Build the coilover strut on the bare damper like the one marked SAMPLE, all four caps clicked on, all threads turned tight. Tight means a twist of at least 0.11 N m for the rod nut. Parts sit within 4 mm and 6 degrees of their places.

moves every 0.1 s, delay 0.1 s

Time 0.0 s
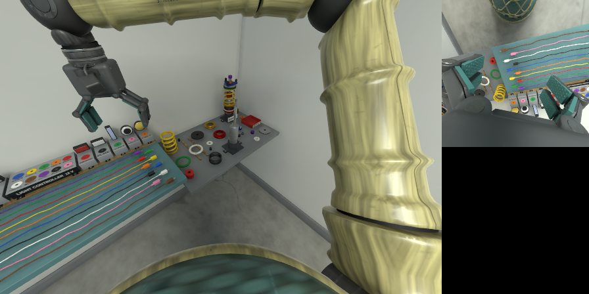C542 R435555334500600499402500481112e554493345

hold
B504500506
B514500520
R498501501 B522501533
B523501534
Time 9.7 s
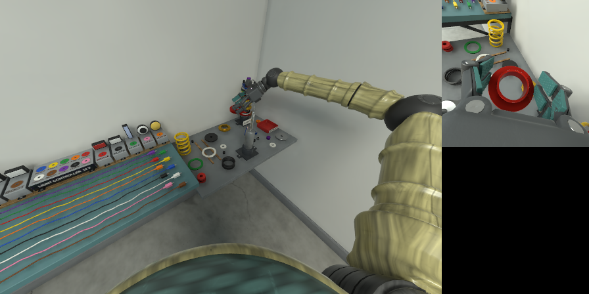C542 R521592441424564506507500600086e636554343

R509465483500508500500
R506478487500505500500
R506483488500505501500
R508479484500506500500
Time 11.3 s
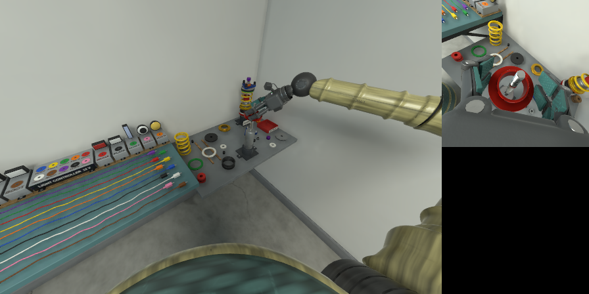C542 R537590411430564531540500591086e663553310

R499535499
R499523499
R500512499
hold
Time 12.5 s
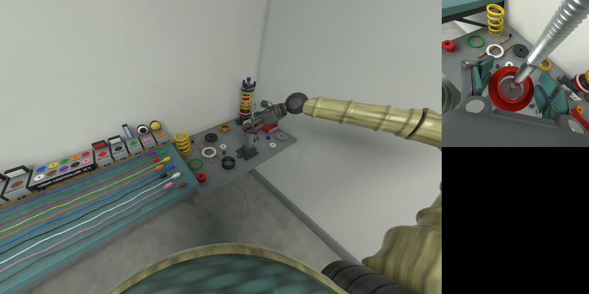C542 R537606411430564531541500591086e664557311

R499526499
R500536499
R500543500
R499540500
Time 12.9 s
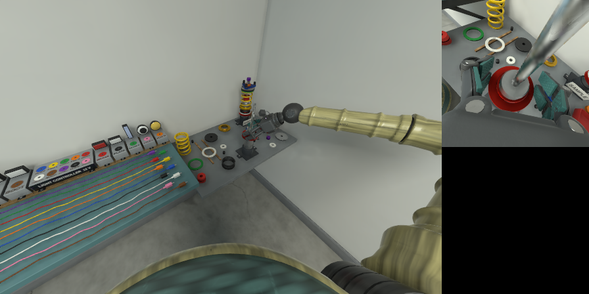C542 R537617411430564531541500591086e663560312

R499528499
R500513499
R500504499
hold
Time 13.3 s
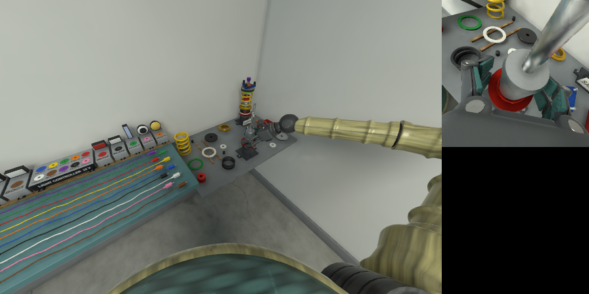C542 R537630411430564531541500591086e662563315

hold
R500499500501500499514
hold
R499499500500500500500
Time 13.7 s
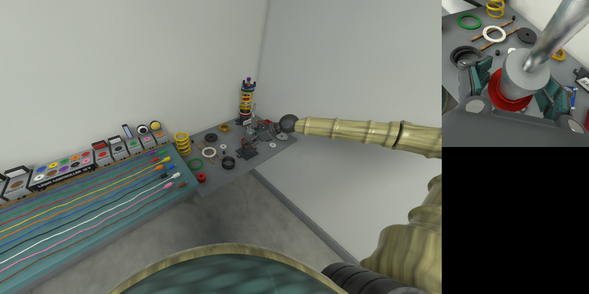C542 R537630411430564532541499591098e662563315

hold
R501499499
R511495494
R522490489
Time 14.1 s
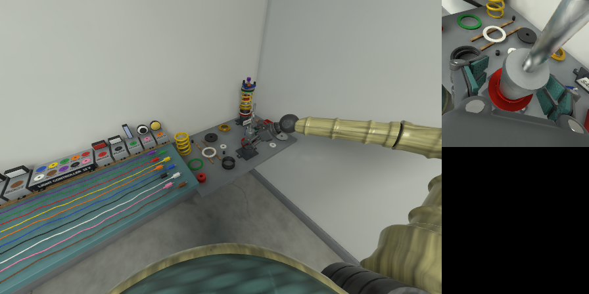C542 R538630411430564531541500591101e663563314

R529487482500501500500
R529486475
R518488463500501500500
R505492451500502500500
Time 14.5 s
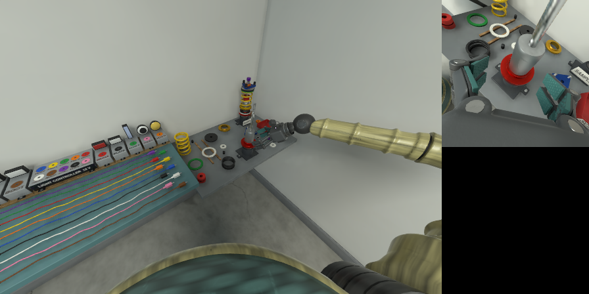C542 R550625402430564533542500591101e671567300

R495494444499502500500
R488495443499502500500
R478497451500502500500
R469497463500502500500
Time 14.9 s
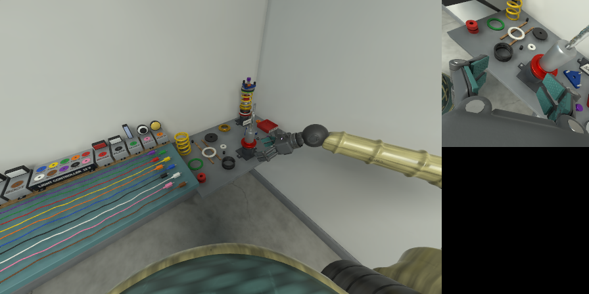C542 R547622378432564535546499589101e678576282

R470499478499502500500
R476500492
R475500501500501500500
R469501507500501500500
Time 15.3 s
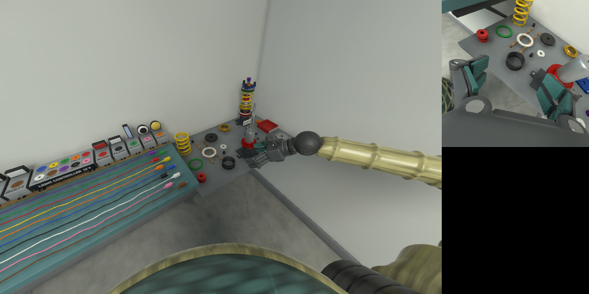C542 R535622370433564537548500588101e677574286

R460501515500501500500
R455502522500502500500e468471560
R453503529500503500500e462475562
R452504534500503501500e457480561
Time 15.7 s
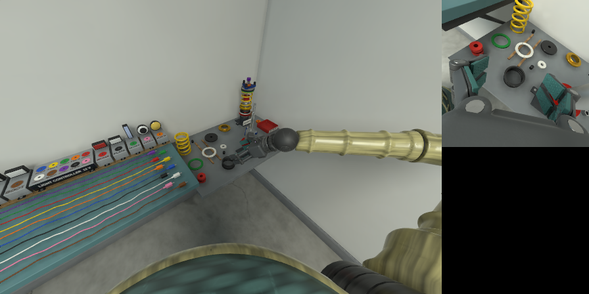C542 R518623378434565539551500586101e666562308

R453503538e456486556
R455504540501503500500
R457504539501503500500
R459504537501503500500
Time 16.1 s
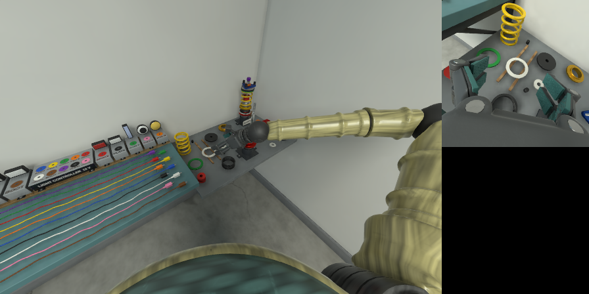C542 R497625395436565541554500584101e647554333

R469509529
R481515518501502501500
R493517508
R499515503
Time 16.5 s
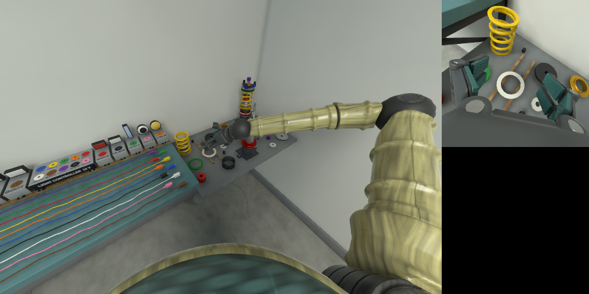C542 R485630405437564543556500583101e632555347

R500509501500500500500
hold
R501500500
hold
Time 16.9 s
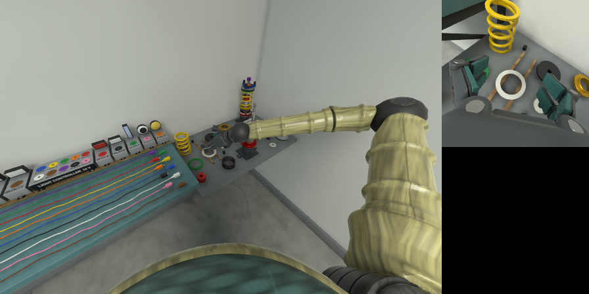C542 R485633406437564543556500583101e631558349

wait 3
R500500500
hold
hold
R494510505
R488520509
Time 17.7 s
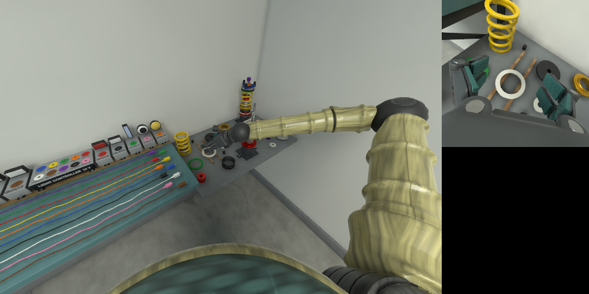C542 R486633406437564543556500583101e631558348

R487527509
R491527506
R495521503
R498513501
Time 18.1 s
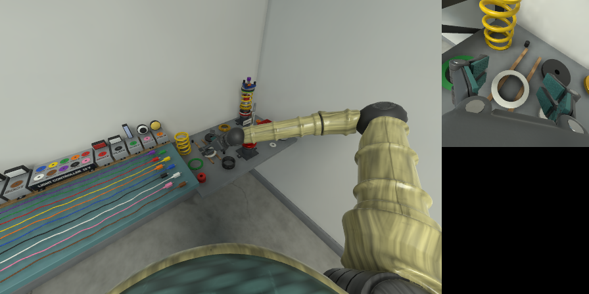C542 R481644409437564543556500583101e625565353

R500506500
hold
hold
hold
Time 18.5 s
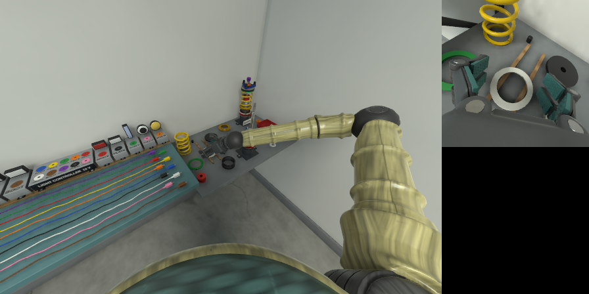C542 R481648410437564543556500583101e625568354

R499499500500500500473
hold
hold
hold
hold
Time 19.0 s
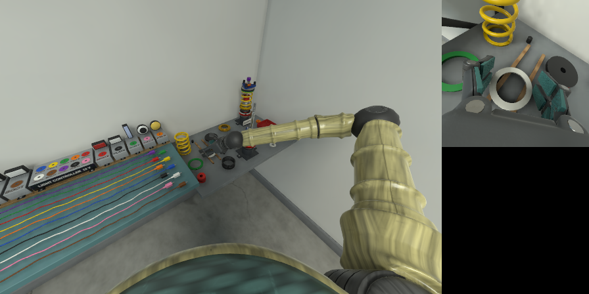C542 R480647410437564543556500583084e625568354

hold
R500498500
R501486500
R502472500e505483495
R506458499500502500500
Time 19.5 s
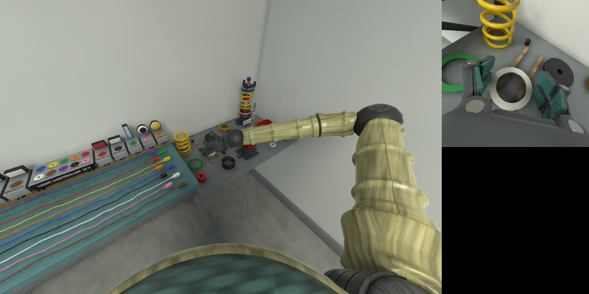C542 R481643410437564543556500583084e625566353

R512449500500504500500
R517445500500505499500
R520443501500506499500
R522443501500506500500e519473477
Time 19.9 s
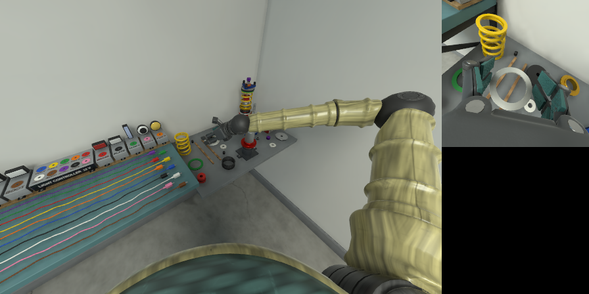C542 R487621410440564547561500579084e630554348

R524443501500506500500e519477476
R526444501500506500500e519479475
R527446502500506500500e519482475
R529451502500506500500e519486475
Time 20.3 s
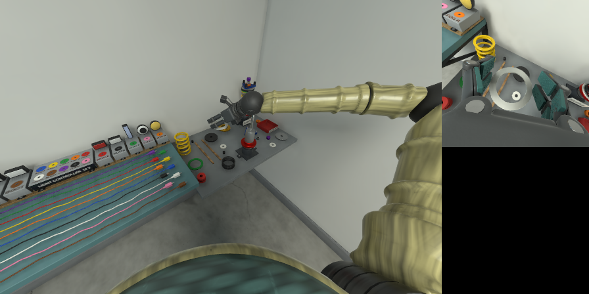C542 R498596410444564553568500573084e639543337

R528457501500506499500e517490478
R521470501500504499500
R515481501500503500500
R517481502500503500500
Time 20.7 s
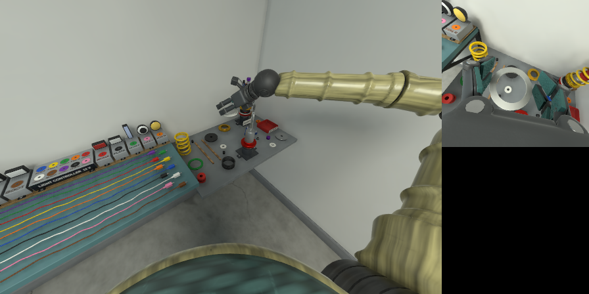C542 R509580411448564556573500568084e646538328

R524475501500503500500
R535470501500505500500
R544468502500506500500
R547477501500506500500
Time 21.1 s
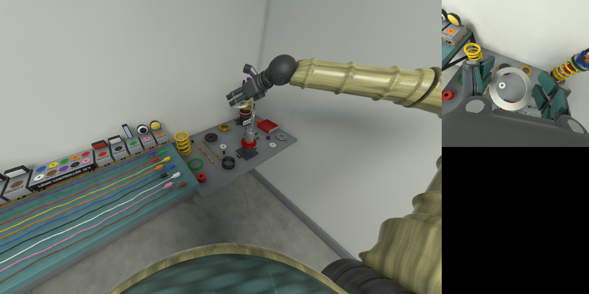C542 R522569411451564560577500563084e653539320

R543489501500505500500
R528506501500503499500
R512520501
R502537501
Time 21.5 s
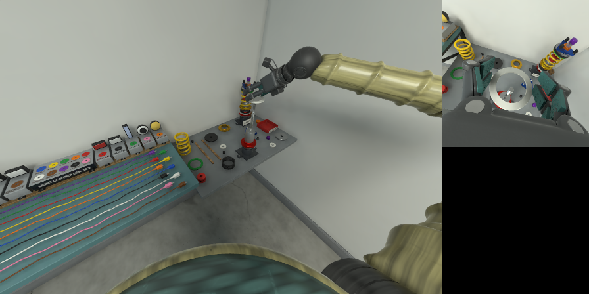C542 R537567412455564562581500559084e661544310

R500548500
R500554500e504520502
R499553500
R499549500
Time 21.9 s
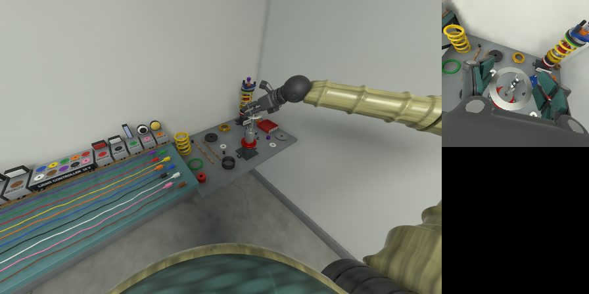C542 R538588412455564562581499559084e663551310

R499541499
R500529498
R500518499
R499509500
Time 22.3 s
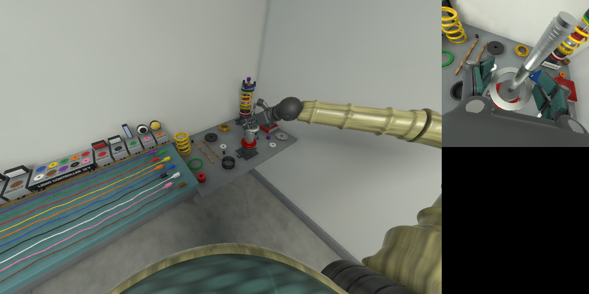C542 R538604412455564563581499559084e664556311

R499502500
hold
hold
R500521500
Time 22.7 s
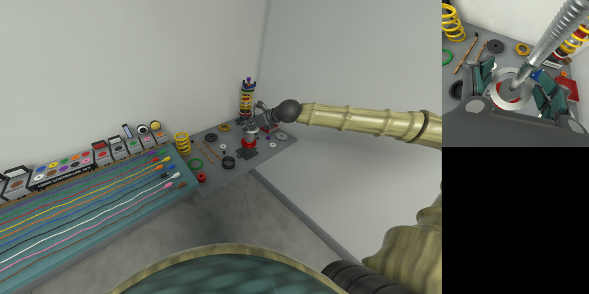C542 R538605412455564562581499559084e663556311

R500542500
R500545500
R500537499
R499526499
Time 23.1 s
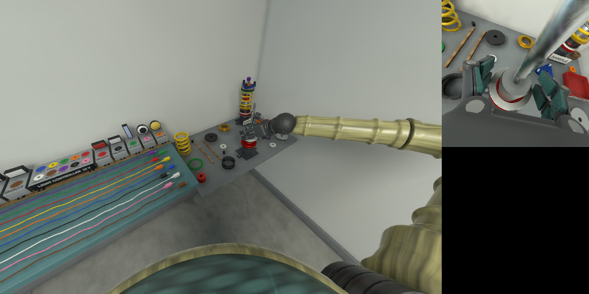C542 R538619412455564562581499558084e663560313

R499519499
R500510500499500500500
R500503500
hold
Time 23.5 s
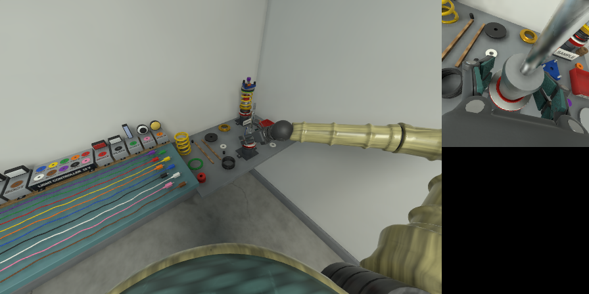C542 R538628412455564562581500559084e662562315

hold
R500501500500500500513
hold
hold
R499499499
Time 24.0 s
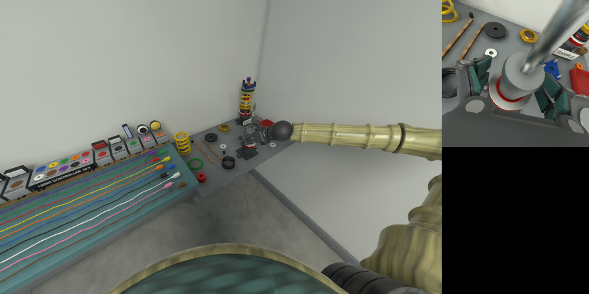C542 R538628412456564562581499558098e662562315

R503496494
R511492484
R516486474
R515482468
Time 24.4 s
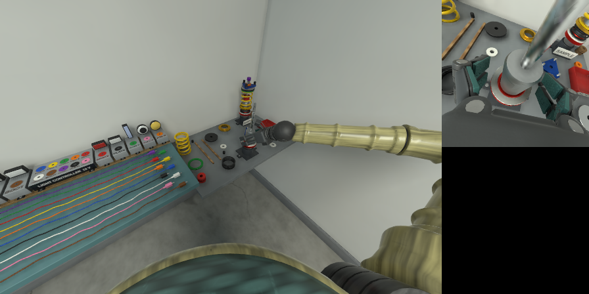C542 R539627410456564562581499558097e665563310

R502478471
R484475476e500499498
R471474481499499500500
R464474482499498500500
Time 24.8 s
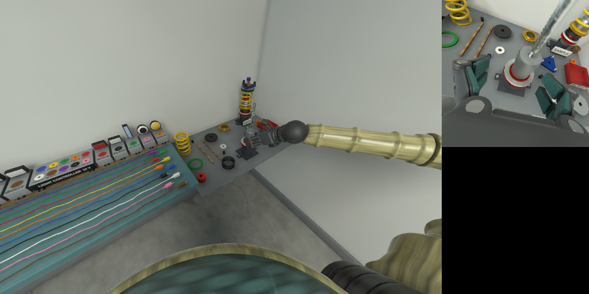C542 R541617396455564563581499558097e670565302

R463477483500494500500
R464484484500489500500
R472490488500487500500
R482496493500489501500
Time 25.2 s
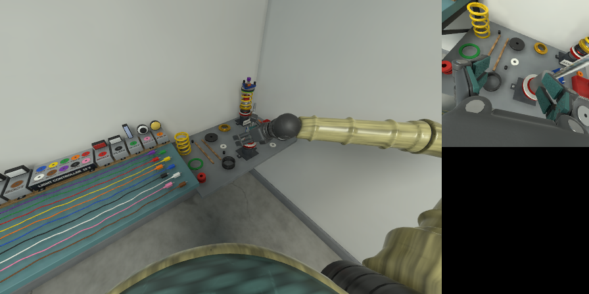C542 R526608389450564558575500566097e665558310

R486503494500489501500
R484513492500487500500
R484525492500488500500
R488537495500492500500
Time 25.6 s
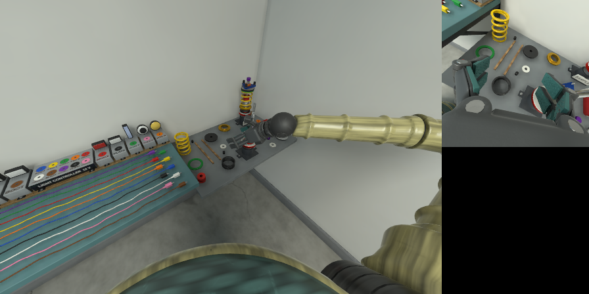C542 R518610385440564548562500578097e662556313

R493543497
R496544498500499500500e496518511
R498536498
R500524499
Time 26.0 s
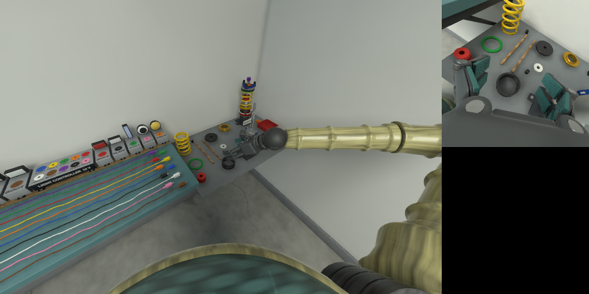C542 R514625384437564543556500583097e660561319

R500514500
hold
hold
hold
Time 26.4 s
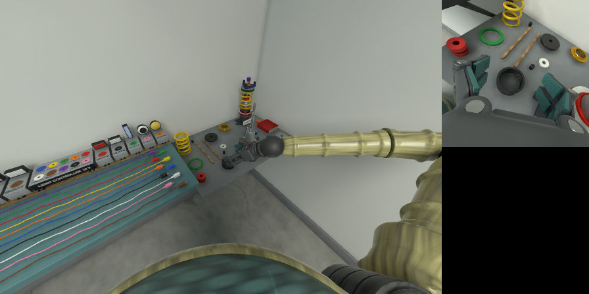C542 R514635384437564543556500583097e659564320

hold
R493510503500500500491
R487520507
R486527508
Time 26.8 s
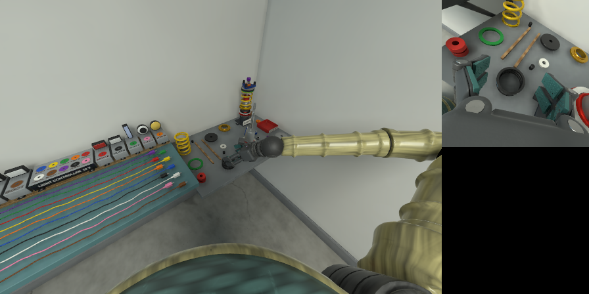C542 R513636385437564543556500583094e658565322

R490527506
R495520502
R498513500
R500506500
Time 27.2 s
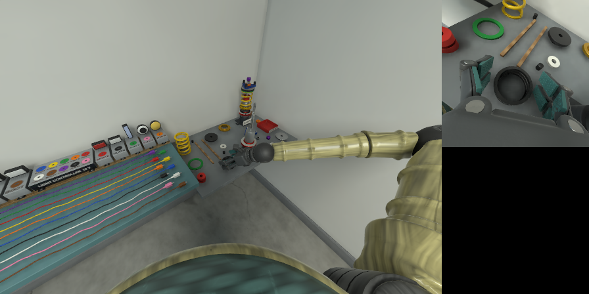C542 R509646387437564543556500583088e653569329

hold
hold
hold
R499500499500500500473
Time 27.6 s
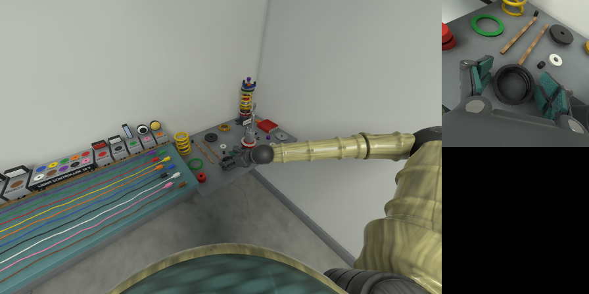C542 R509649387437564543557500582088e653570329

hold
hold
hold
R500493500
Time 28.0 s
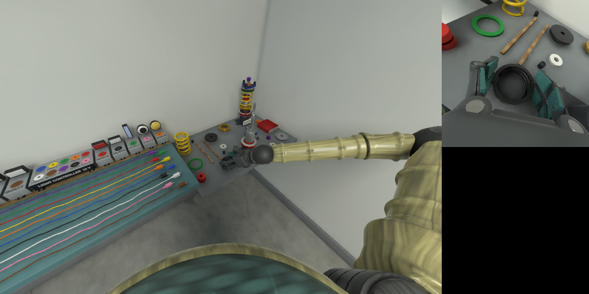C542 R509649387437564543557500582073e653570329

R500480500
R500464500500499500500
R499452500e504474491
R499445500500498499500e505472489
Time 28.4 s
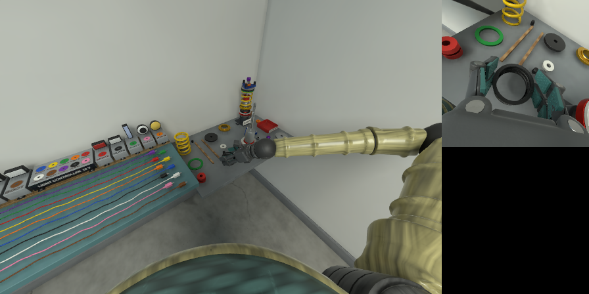C542 R509640387436564543556500583073e654565327

R500441500500497500500
R500439500500497500500
R501439501500497500500
R504439505500497500500e505482486
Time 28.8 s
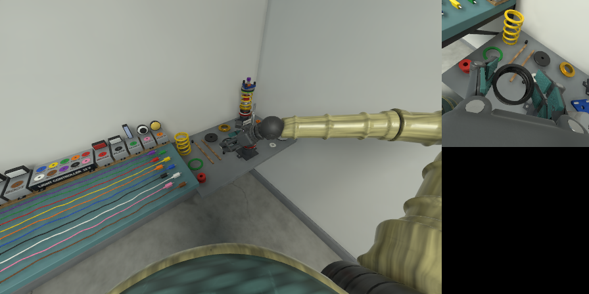C542 R509612387435564540552500585073e656553322

R508441508500497500500
R513446511500497500500
R515451514500497500500
R514462513
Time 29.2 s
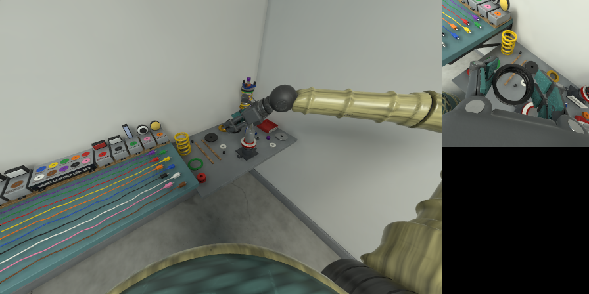C542 R514587391433564537548500588073e658546315

R511477510500499500500
R511481510501499500500
R515478512501498500500
R522472518500498500500
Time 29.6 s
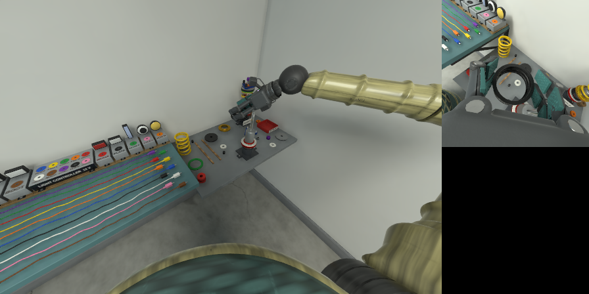C542 R519576396432564535546500589073e660545312

R529467525500498500500
R533472528500497500500
R532482527
R524499520500499500500
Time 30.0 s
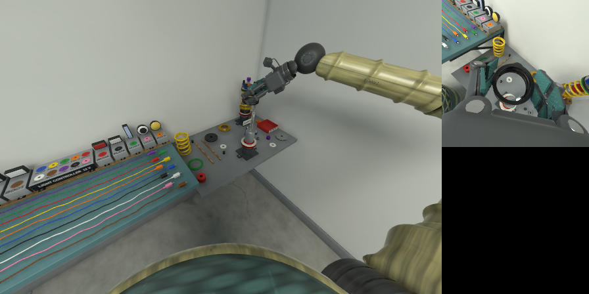C542 R531565405431564532542500591073e662546310

R512515511
R503530504
R500542500
R500551499
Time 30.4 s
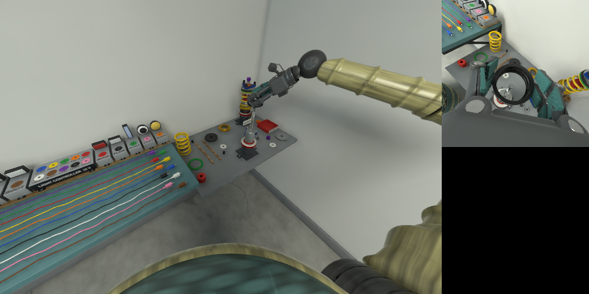C542 R538573411430564532541500591073e663550310

R500553500
R499550500
R499544499
R500533499
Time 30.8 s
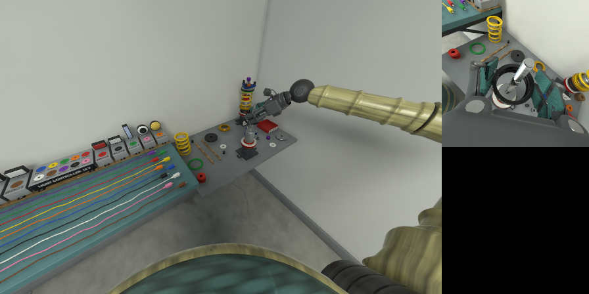C542 R537596411430564532542500591073e664556310

R500522499
R499512499
R499503499
hold
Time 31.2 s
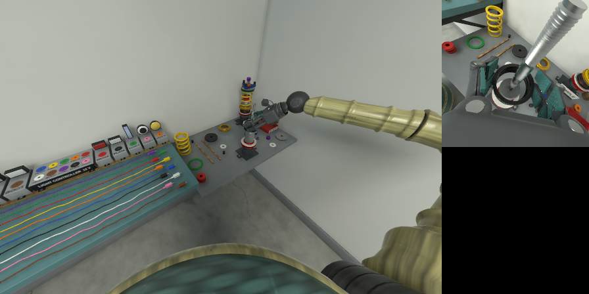C542 R537604411430564532542500591073e664559310

R500499499
hold
R500510500
R499528500
R499540500500499500500e499514505
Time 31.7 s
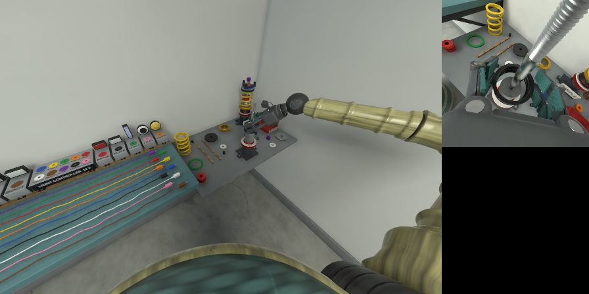C542 R538608411430564532542500591073e665559310

R500540500e500514504
R501532500
R500522499
R499512499
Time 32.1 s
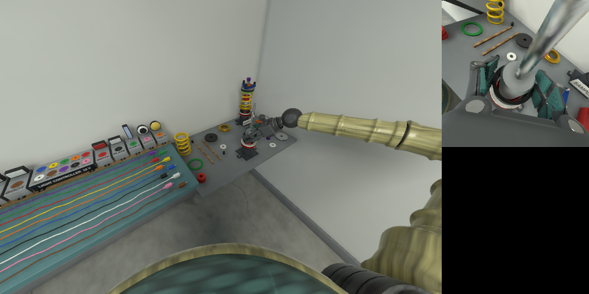C542 R538624411430564531541500591073e664564312

hold
R500501500
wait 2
R500501500500500499529
hold
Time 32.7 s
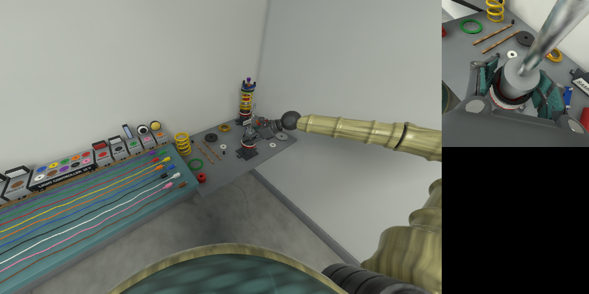C542 R538626411430564531541500591073e664565313

hold
hold
hold
hold
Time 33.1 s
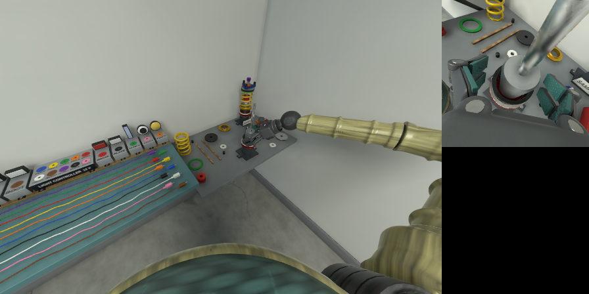C542 R538626411430564531541500591102e664565313

R506497497
R517492491
R529486488
R536481489
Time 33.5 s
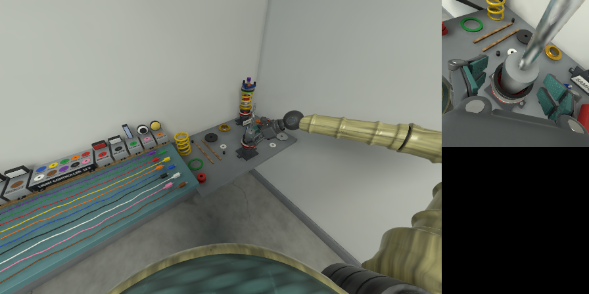C542 R540626410430565531541500591102e666566309

R538474501500500500500
R536466518
R525465533
R509472543
